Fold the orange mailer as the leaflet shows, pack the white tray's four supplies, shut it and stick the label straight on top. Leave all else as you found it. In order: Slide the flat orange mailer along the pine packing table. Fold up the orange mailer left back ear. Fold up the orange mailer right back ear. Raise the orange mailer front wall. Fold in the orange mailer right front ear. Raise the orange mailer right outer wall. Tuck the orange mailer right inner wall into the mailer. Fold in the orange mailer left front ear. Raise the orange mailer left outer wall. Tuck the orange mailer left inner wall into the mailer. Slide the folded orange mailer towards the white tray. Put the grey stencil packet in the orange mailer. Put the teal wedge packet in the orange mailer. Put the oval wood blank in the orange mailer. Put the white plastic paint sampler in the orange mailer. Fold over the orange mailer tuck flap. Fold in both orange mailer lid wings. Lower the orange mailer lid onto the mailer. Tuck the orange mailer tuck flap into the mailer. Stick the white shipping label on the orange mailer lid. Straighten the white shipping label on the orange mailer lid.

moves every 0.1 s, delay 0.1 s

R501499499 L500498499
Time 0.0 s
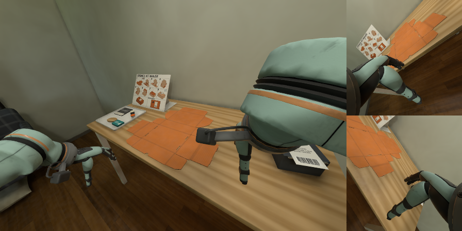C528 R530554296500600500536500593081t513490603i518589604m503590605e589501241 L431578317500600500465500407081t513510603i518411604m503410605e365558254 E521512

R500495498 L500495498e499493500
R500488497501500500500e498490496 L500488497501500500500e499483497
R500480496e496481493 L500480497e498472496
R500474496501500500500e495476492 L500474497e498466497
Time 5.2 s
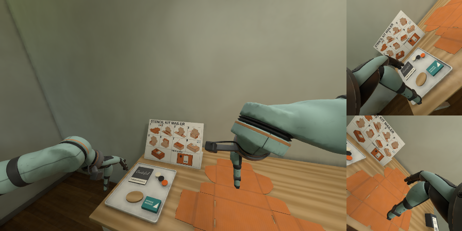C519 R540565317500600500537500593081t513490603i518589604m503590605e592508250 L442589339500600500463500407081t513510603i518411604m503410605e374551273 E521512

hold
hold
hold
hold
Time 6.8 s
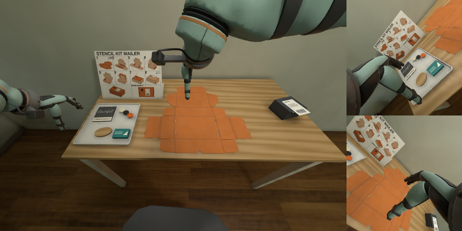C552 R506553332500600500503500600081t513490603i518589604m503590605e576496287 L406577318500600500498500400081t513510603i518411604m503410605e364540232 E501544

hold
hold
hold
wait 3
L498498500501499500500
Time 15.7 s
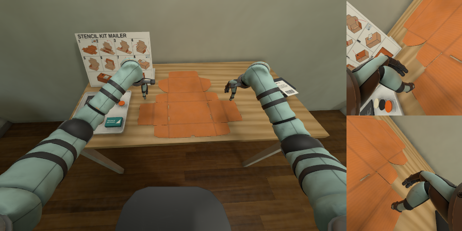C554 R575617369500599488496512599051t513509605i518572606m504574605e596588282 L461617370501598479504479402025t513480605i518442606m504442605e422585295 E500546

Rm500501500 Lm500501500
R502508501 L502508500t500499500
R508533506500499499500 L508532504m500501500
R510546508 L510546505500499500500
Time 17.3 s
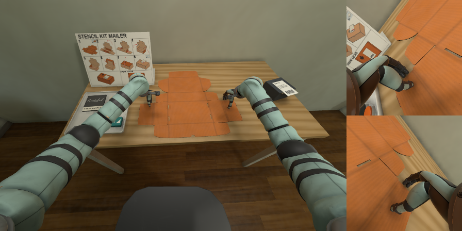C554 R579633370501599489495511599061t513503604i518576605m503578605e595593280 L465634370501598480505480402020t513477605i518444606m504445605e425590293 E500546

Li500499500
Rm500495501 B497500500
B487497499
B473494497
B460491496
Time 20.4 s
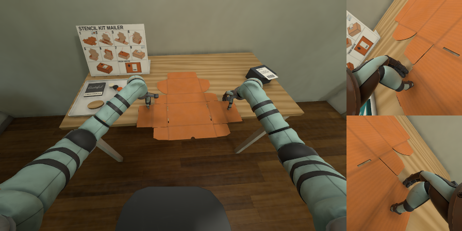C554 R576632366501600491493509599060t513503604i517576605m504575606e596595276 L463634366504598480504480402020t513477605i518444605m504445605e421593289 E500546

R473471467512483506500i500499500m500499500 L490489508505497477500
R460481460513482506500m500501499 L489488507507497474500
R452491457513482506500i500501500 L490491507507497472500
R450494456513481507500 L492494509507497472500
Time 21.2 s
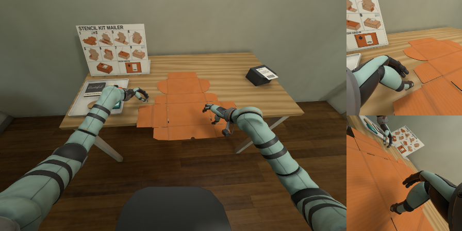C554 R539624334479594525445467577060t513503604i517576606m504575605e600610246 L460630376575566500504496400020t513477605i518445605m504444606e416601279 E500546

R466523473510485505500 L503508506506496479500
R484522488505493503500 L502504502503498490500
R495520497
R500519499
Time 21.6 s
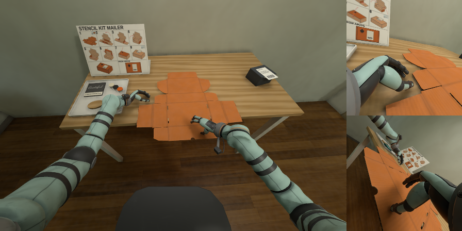C554 R529634327471591531437458565060t512503604i517576606m504576605e598613239 L462632378587550506507500400020t513477605i518445605m504444606e420603279 E500546

R500515499 L506499499
L517499500
R500500499t500499501 L526499501
L528500501
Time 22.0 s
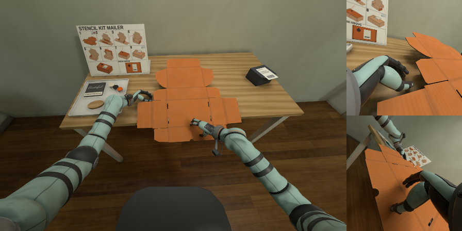C554 R529638327471591530437458565060t513504604i517576606m504576605e597613239 L468632378586550506507500400020t513477605i518445605m504444606e424604280 E500546

R495492503498501502500 L521500500
R486478509495503506500 L510499499
R480471513491507511500
R479475513487510516500t500501500
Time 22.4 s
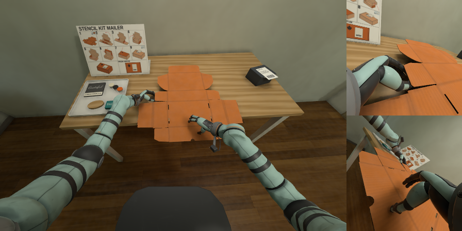C554 R524631331464590525445458572061t513502605i517576606m504576605e593615244 L474633378586550506507500400020t513477605i518445605m504444606e426604280 E500546

R480482514485512520500e471510512
R481489517484513520500e468510512 Li500499500
R482494520484513520500e469507513
R482498521484513520500e470505513
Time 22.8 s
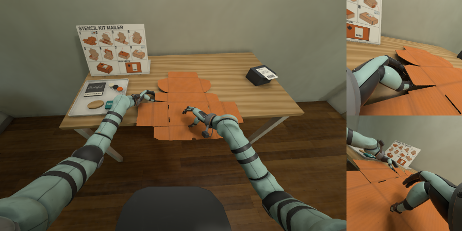C554 R515625338441580513472466590060t513503605i517576606m504576605e580618249 L474633378586550506507500400021t513477605i518444605m504444606e426604280 E500546

R482499521484513520500e469504512
R482499522484513520500e476501514
R483505521485512519500e488496517
R484514519488510516500e495494517
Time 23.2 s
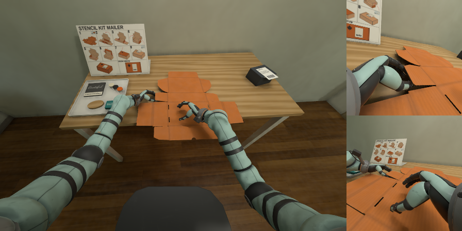C554 R506626348421561507498485599060t513503605i517576606m504576605e571618256 L474633378586550506507500400021t513477605i518444605m504444606e426604280 E500546

R489517514492507510500e497495513 Li500501500
R496516506497503504500e499498507
R500514501
R501513499
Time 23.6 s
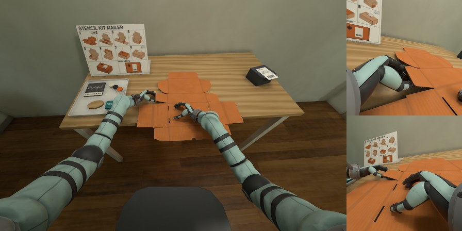C554 R503633352416554508504493600060t513503605i517576606m504575605e570617259 L474633378586550506507500400020t513477605i518444605m504444606e426604280 E500546

R501510499 L504492499500500501500
R500509499t499499500 L512482500500500503500
Rt497505500i500496500m497497501 L524477502500500503500
Rt497511500i500492500m496495501 L538476504
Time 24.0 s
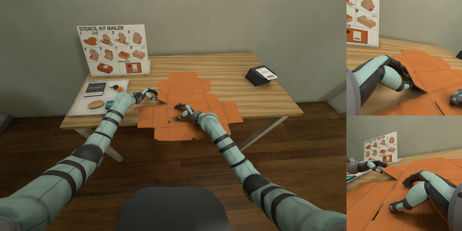C554 R503634353416553509505491599060t517503605i518576606m507576604e571617260 L479627379585553506507500400020t513477605i518445605m504444606e427603282 E500546

Rt497514499i500490500 L546485504
L548503503
Rt497505499i500499500m496497501 L529499501500504505500
Rt497498500i500503500m496498501 L495476498500512515500i500499500e485481516
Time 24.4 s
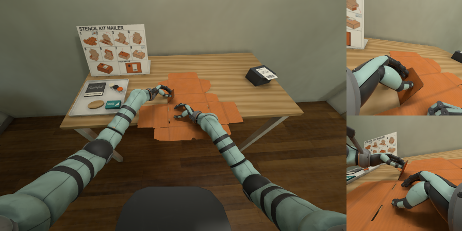C554 R503634353416553509505490599043t516515604i518566606m508575604e570617260 L496624380583555504504500400020t513477605i518445605m504444606e435600286 E500546

Rt497494500i500505500m496499501 L478468497504517519500
Rt497493500i500505500 L483477499512518517500
Rt497492500i500504500m496500501 L492487500517519514500
R499506498t497492500i500503500 L496490500518519513500
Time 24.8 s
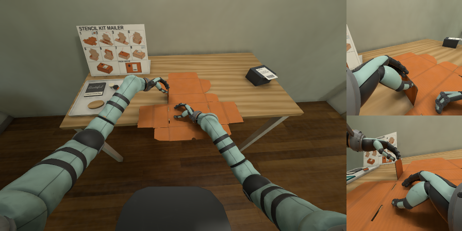C554 R503634353416553510505491599048t516513604i518572606m508574604e571617259 L490615379566575495477514404020t513477605i518444605m504444606e428593292 E500546

Ri500503500 L496491501518519513500
Rt496493500m496500501 L496492501519519513500
L495493500519519513500
L494494499518519513500
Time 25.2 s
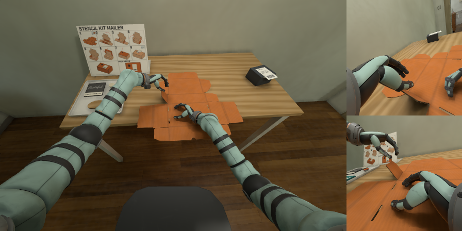C554 R503634353416553509505491599052t517510605i518574606m508575604e570617259 L487612380548587502446532422021t513477605i518444605m504444606e427590294 E500546

L493496499518519513500
L493499499518519513500
L494500499518519513500
L494501499518519513500
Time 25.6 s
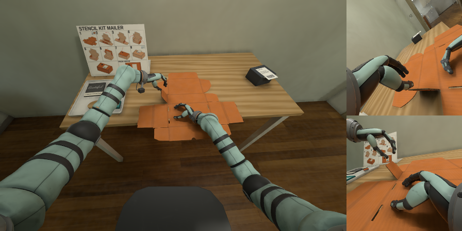C554 R503634353416553509505491599052t517509605i518574606m508575604e570617259 L484612380533593516420536451021t513477605i518444605m504444606e427587295 E500546

Rt496494500 L494503499518519514500
L494504498518519514500
Ri500501500 L493504498519519513500
L493504498518519513500
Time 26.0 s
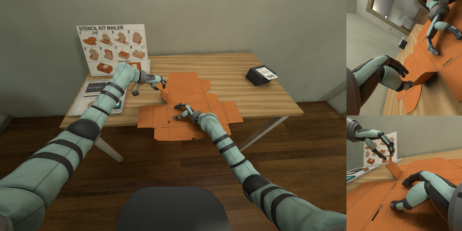C554 R503634353416553509505491599054t517508605i518574606m508575604e570617259 L481614380521591535405527487021t513477605i518444605m504444606e426587296 E500546

L495503499514514510500
L498500500507507505500
hold
L500499500
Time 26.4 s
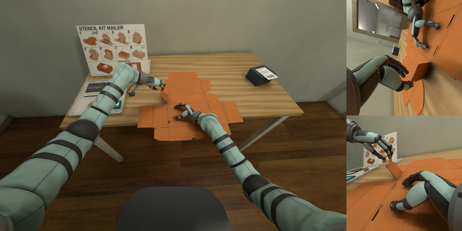C554 R503634353416553509505491599054t517508605i518574606m508575604e570617259 L480614380518588545402518503021t513477605i518444605m504444606e426587296 E500546

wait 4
L499500500
hold
hold
L500499500
hold
L501501500
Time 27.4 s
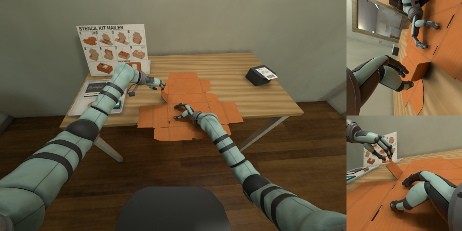C554 R503634353416553509505491599054t517508605i518574606m508575604e570617259 L479615380518588544402519503021t513477605i518444605m504444606e426587296 E500546

L503509502
L506518504
L509521506
L509519507
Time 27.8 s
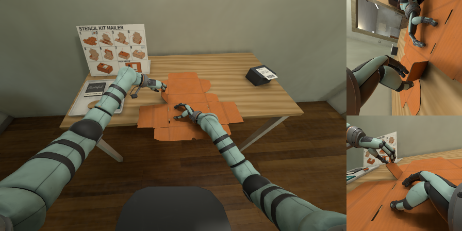C554 R503634353416553509505491599054t517508605i518574606m508575604e570617259 L482622382518588544402519503021t513477605i518444605m504444606e430587297 E500546

L506511504500501500500
hold
hold
hold
Lt501493500i500506500m500493500
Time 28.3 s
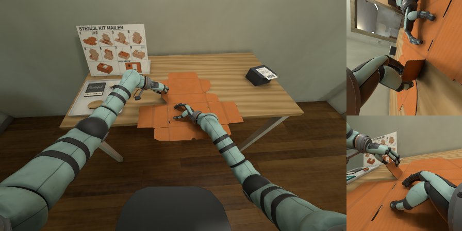C554 R503634353416553509505491599054t517508605i518574606m508575604e570617259 L484625383519588544402519504021t513477605i518444605m504444606e433586298 E500546

Lt502485498i500514495m500490500
Li500514495m500485503
Lt501490498i499514494m500485502
Lt500491498i499513493m500484501
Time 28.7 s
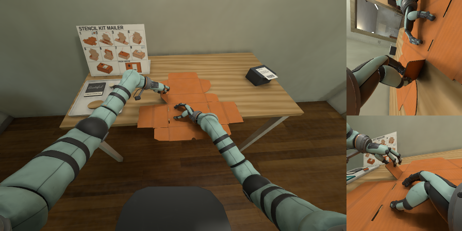C554 R503634353416553509505491599054t517508605i518574606m508575604e570617259 L484625383519588544402519504013t514467604i518455602m504430608e433586297 E500546

Lt500487496m500484500
Lt501482494i499512493m500484499
Lt501477491m500484498
Lt500477490m500484496
